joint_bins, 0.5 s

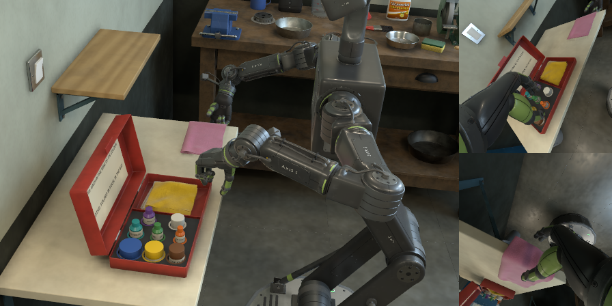R joints 22 64 -40 69 -58 66 -101, 441 -363 818, 24 96 -13, 1 -13 -99, 87, tips 15 -3 125, 24 98 126, 6 98 125, -10 40 66, -21 39 59. L joints 86 105 -78 129 107 -55 -17, 338 337 1055, 8 -5 -100, -78 62 -9, 40, tips 15 -19 124, 23 -74 125, 6 -75 125, -10 -40 66, -21 -39 60. Torso joints 439. Base. Camera 210 1626 1965, 6 -84 -53, -99 -10 5

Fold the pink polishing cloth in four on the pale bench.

133 103 136 80 155 168 103 216 128 128 128 128 126 128 128 126 128 128 128 128 128 128 128 128 128 128 128 128 128 128 107 128 128 128 128 128 128 128 128 128 128 128 128 128 128 128 128 128 128 128
